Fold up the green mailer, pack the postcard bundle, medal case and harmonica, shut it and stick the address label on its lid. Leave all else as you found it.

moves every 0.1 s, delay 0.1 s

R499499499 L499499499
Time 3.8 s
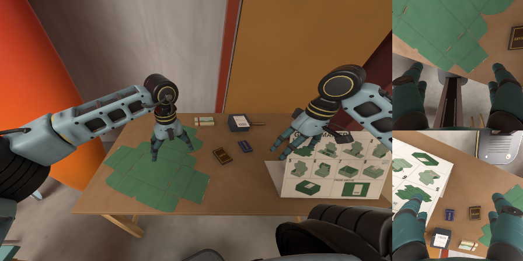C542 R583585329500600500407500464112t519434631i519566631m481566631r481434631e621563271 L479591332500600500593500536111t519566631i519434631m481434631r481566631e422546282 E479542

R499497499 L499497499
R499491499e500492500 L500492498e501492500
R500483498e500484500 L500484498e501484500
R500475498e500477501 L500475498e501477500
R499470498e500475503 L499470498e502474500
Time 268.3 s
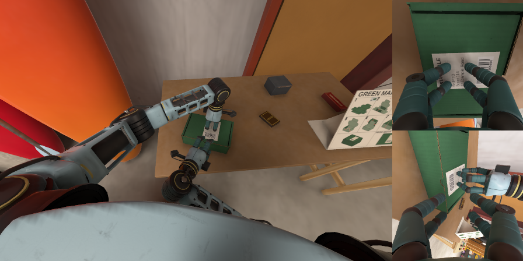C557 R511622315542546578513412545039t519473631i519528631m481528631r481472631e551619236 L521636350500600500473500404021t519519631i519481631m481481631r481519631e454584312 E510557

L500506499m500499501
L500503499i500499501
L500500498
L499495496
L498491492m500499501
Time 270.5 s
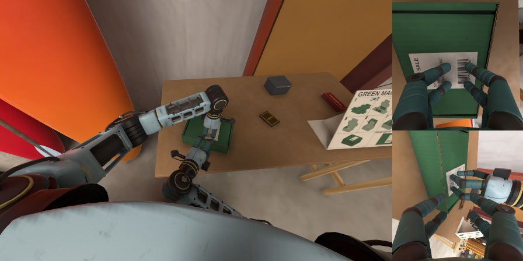C557 R511623315542546578513412545039t519473631i519528631m481528631r481472631e551619236 L519636341500600501473501404021t519519631i519481631m481481631r481519631e449589311 E510557

R526493497m500509500 L486475499t500520499i500473499m500473499
R528492496 L473465499t500509500i500487500m500486500
R527492496 L457459499t500500501i500498500m500498500e459480509
R527492496 L446456500t500498501i500504501e446466512
R527493497 L439454500m500504500e439454511
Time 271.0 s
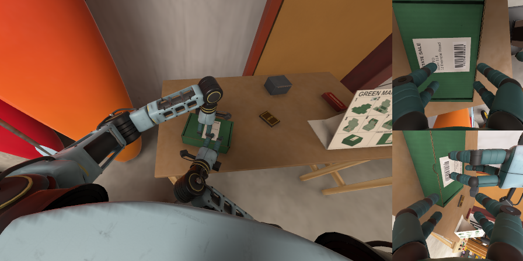C557 R521620314541546578513412545060t519462631i519537631m481538631r481463631e559620233 L510626340501600501473501404065t519539631i519458631m481458631r481537631e440586312 E510557

R526493497 L441456500i500502500e441453505
R518495498 L458468499e460465501
hold
R503499499
hold
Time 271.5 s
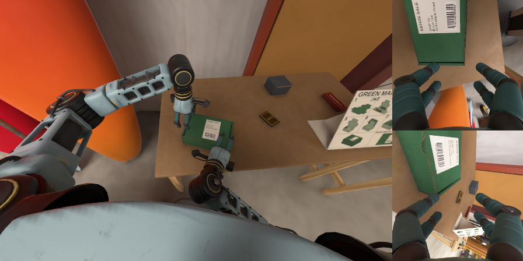C557 R530618314542546578513412545060t519462631i519538631m481538631r481463631e566620231 L490611341501600501473501404060t519538632i519462631m481462631r481538631e420570314 E510557

hold
hold
hold
hold
L501499499
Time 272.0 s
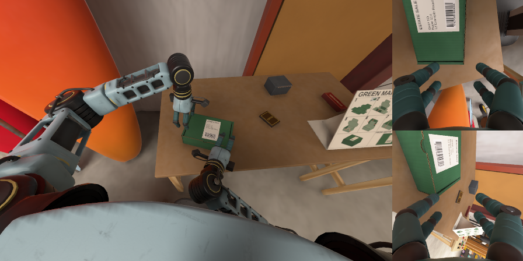C557 R530618313542546578513412545060t519462631i519538631m481538631r481463631e566620231 L490611340500600500473500404060t519538632i519462631m481462631r481538631e420570314 E510557

hold
hold
hold
hold
hold
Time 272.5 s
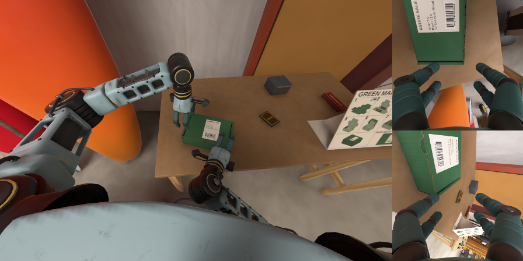C557 R530618313542546578513412545060t519462631i519538631m481538631r481463631e566620231 L490611340500600500473500404060t519538632i519462631m481462631r481538631e420570314 E510557

done
